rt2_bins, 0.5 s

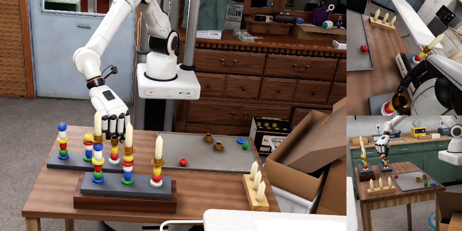R 654 -219 130, 1 2 -100, 77 64 2, 13, tips 11 41 176, 33 88 178, 10 63 99, -14 59 89, -31 58 80. Camera 1935 -219 874, -88 14 -45, 12 99 8

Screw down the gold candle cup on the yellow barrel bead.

0 128 128 128 128 128 128 254 134 139 128 125 117 126 128 128 128 128 128 128 128 128 128
